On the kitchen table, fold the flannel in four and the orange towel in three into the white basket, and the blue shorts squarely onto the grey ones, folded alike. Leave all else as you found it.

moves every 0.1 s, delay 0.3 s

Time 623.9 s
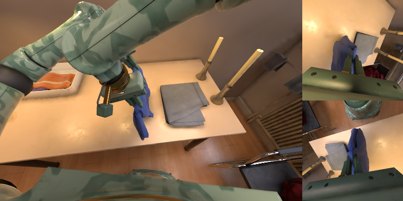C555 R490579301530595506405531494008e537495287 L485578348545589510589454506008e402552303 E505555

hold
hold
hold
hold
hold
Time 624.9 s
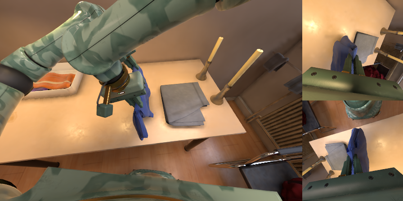C555 R490579301530595506405531494008e537495287 L485578348545589510589454506008e402552303 E505555

hold
hold
hold
hold
hold
R501494499 L502494500501500497500
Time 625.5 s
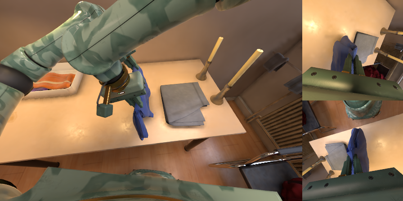C555 R490579301530595506405531494008e537495287 L485578348545589510589454506008e402552303 E505555

R504489499501499499500e507498501 L504489500502499495500
R507485500e511498502 L506485499502499492500
R510483501502499499500e513494500 L509483500503499490500
R512483501 L511484501503498490500
R514486501501500498500 L512485500503498491500
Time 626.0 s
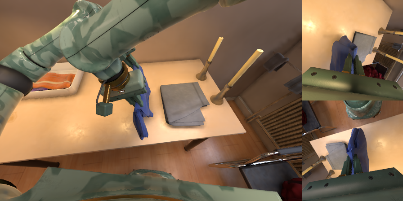C555 R491577301531595507405531493008e539494287 L485576348548587511587451505008e402552302 E505555

R516488501501500498500 L515488500502499493500
R517490502 L516490501501500494500
R519491502501500499500 L518492502501500495500
R520493501 L519493501501499496500
R518496501501499499500 L516495501501499497500
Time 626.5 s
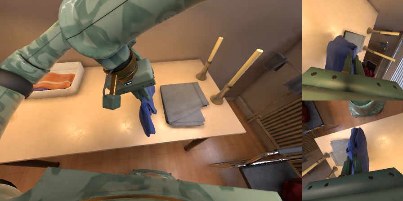C555 R498570302532594509406533493008e546490286 L492569348561578516578438505008e402554302 E505555

R514498501 L512497501501500497500
R507498500 L506499501501500498500
hold
R500499499 L500498499
hold
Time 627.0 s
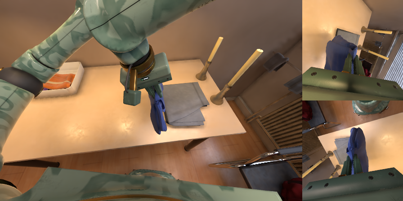C555 R507567303533594511406534493008e554487285 L500566349566573517574433505008e407555304 E505555

L500499499
hold
hold
hold
hold
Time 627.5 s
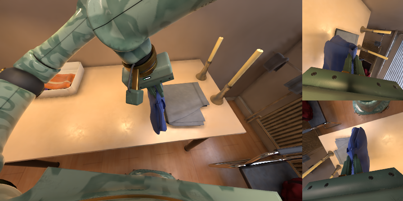C555 R507567303533594511406534493008e554487285 L501566349566573517573432504008e407555304 E505555

hold
hold
hold
hold
hold
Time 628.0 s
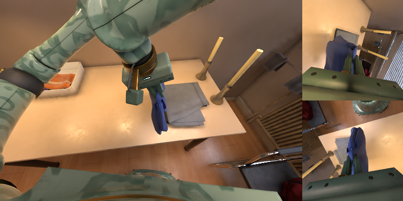C555 R507567303533594511406534493008e554487285 L501566349566573517573432504008e407555304 E505555

B501498500
B504489500
B509477500
B515465500
B518457500
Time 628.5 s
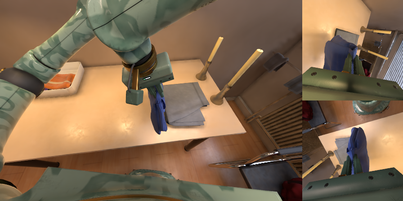C555 R507567303533594511406534493008e555487285 L501566349566573517573432504008e407555304 E505555

B519454500
B517457500
B514466500
B509478500
B504491500
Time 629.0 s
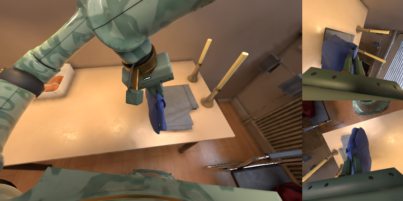C555 R507567303533594511406534493008e554487284 L501566349566573517573432504008e407555304 E505555

hold
hold
hold
hold
hold
